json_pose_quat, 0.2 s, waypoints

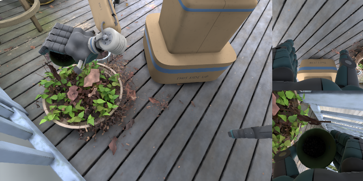R 244 -690 311, -32 -85 -42, 2 -45 89, 92, tips 0 -65 180, 43 53 183, 14 53 183, -14 53 183, -43 53 183. L 648 -2 321, -20 0 -98, 0 -100 0, 156, tips 0 97 180, 43 -93 183, 14 -93 183, -14 -93 183, -43 -93 183. Camera 708 -452 729, -51 12 -85, 12 99 6
{"right": {"position": [0.244, -0.690, 0.311], "rotation": [0.518, 0.839, -0.078, -0.145], "gripper": 0.092, "thumb": [0.000, -0.065, 0.180], "index": [0.043, 0.053, 0.183], "middle": [0.014, 0.053, 0.183], "ring": [-0.014, 0.053, 0.183], "little": [-0.043, 0.053, 0.183]}, "left": {"position": [0.648, -0.002, 0.321], "rotation": [0.001, -0.995, -0.001, 0.102], "gripper": 0.156, "thumb": [0.000, 0.097, 0.180], "index": [0.043, -0.093, 0.183], "middle": [0.014, -0.093, 0.183], "ring": [-0.014, -0.093, 0.183], "little": [-0.043, -0.093, 0.183]}}

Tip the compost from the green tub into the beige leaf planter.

{"right": {"position": [0.245, -0.687, 0.315], "rotation": [0.521, 0.838, -0.079, -0.141], "gripper": 0.077, "thumb": [0.000, -0.052, 0.180], "index": [0.043, 0.049, 0.183], "middle": [0.014, 0.049, 0.183], "ring": [-0.014, 0.049, 0.183], "little": [-0.043, 0.049, 0.183]}, "left": {"rotation": [0.000, -0.995, -0.001, 0.097]}}
